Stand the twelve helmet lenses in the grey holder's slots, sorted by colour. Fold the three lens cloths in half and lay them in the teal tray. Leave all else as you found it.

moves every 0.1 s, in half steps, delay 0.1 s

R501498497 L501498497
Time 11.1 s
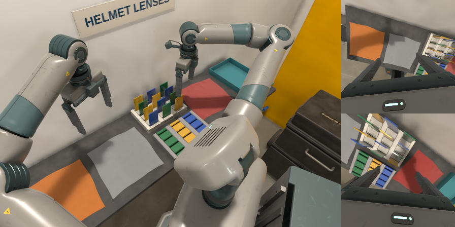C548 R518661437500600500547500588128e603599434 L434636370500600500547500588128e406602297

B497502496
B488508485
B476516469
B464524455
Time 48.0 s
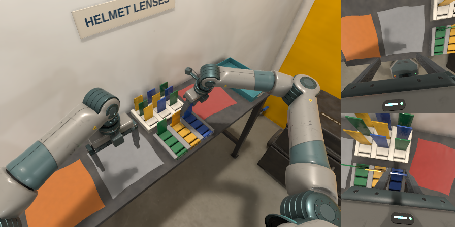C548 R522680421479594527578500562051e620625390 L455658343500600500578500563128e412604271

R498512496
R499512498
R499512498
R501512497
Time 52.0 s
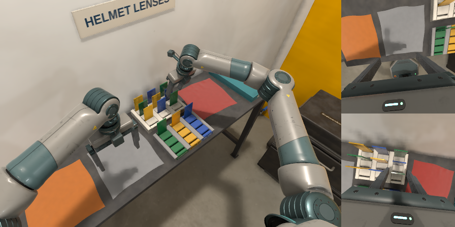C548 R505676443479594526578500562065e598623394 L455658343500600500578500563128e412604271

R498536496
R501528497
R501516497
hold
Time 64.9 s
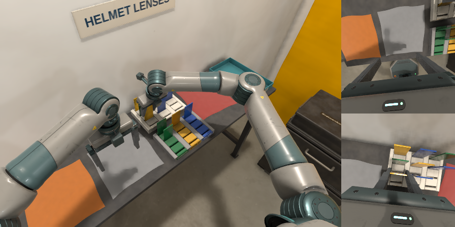C548 R473683418479594527578500562051e573623393 L455658343500600500578500563128e412604271

R501454497
R499442498
R499432498
R499420498
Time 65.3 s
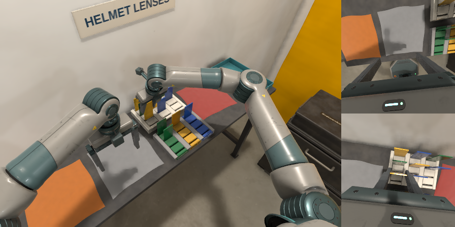C548 R473674418479594527578500562051e572619392 L455658343500600500578500563128e412604271

R500410496
R501398497e489446485
R506394493
R528402484
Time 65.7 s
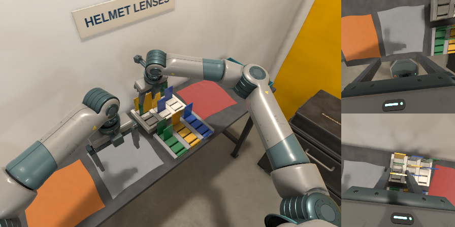C548 R474659418479594527578500562051e571611390 L455658343500600500578500563128e412604271

R555422472
R584450462
R600476455
R606492453
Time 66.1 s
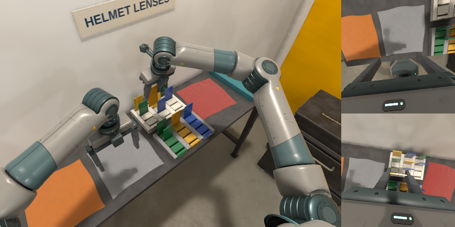C548 R485648413479594528578500562051e582606390 L455658343500600500578500563128e412604271

R607500450
R609500449
R606504448
R596524455
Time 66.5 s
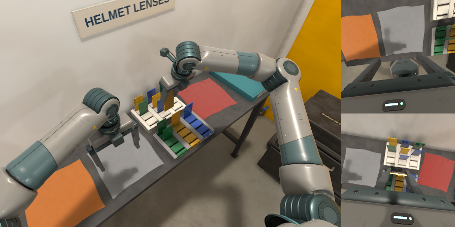C548 R502648405478594528578500562051e599608391 L455658343500600500578500563128e412604271

R578550463e575532498
R548576475e548536501
R522588486
R506584493
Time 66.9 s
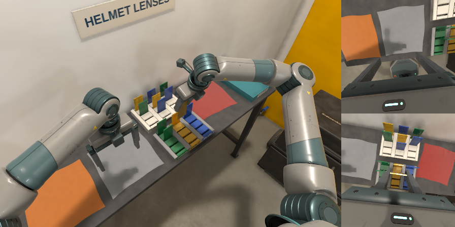C548 R513659401479594527578500562051e609613390 L455658343500600500578500563128e412604271

R502578495
R501564497
R501554497
R499542498
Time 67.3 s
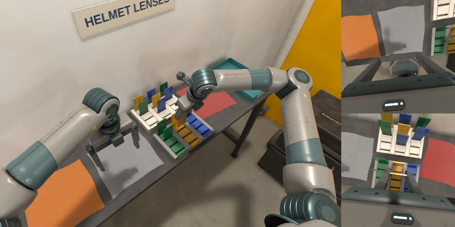C548 R513671401479594527578500562051e611619391 L455658343500600500578500563128e412604271

R499532498
R500518496
hold
hold
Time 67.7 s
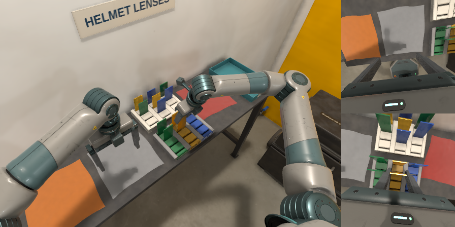C548 R513676401479594527578500562051e611621392 L455658343500600500578500563128e412604271

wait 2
R499500498
R499504498
R499508498
R499512498
